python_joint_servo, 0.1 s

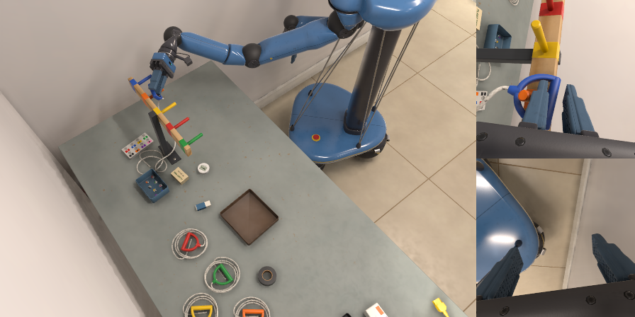R joints -16 -20 119 0 -94 131, 320 -145 577, 8 3 -100, 91 -41 7, 94. L joints 15 63 57 110 81 134, 705 597 1084, 6 97 -21, 23 20 95, 23. Torso joints 476. Base. Camera 170 1475 2191, 14 -50 -86, -98 -20 -4
right.servo_j([-0.285, -0.349, 2.079, 0.001, -1.643, 2.279])
right.gripper.move(0.094)
left.servo_j([0.263, 1.096, 0.996, 1.924, 1.407, 2.340])
left.gripper.move(0.023)
torso.move(0.476)
base.move(0.000, 0.000, 0.000)

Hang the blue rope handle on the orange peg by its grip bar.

right.servo_j([-0.283, -0.348, 2.078, 0.002, -1.643, 2.278])
left.servo_j([0.258, 1.136, 0.943, 1.948, 1.442, 2.294])
